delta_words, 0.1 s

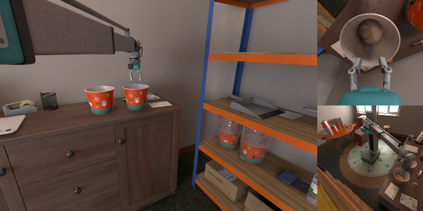R -141 161 994, 1 99 14, -100 0 8, 40. Camera 347, 0 32 95, 100 -1 0

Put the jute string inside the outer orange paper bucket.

R up 1 near 1 tipaway 1
